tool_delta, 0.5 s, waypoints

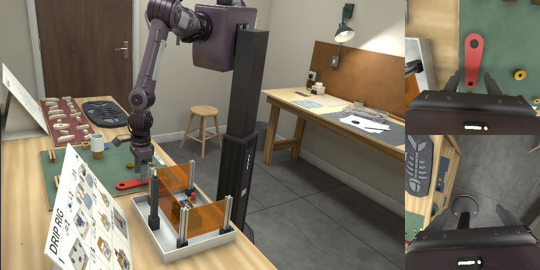R -162 262 1954, 0 100 0, 58 0 82, 110. L -178 605 1028, 0 100 0, -48 0 88, 55. Base. Camera 655, 3 39 92, 100 -8 0

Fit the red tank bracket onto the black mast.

R500500500 L499498527500500500500 B500500500
